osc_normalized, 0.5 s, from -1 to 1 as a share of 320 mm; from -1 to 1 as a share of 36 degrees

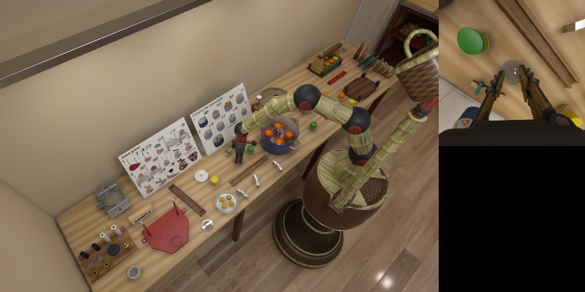R 563 268 30, 0 0 -100, -69 73 0, 37. Base. Camera 4 981 1435, 41 -40 -82, -70 -72 0

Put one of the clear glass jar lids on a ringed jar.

[0.001, 0.001, 0.000, 0.000, 0.000, 0.000, 1.00, 0.000, 0.000, 0.000]
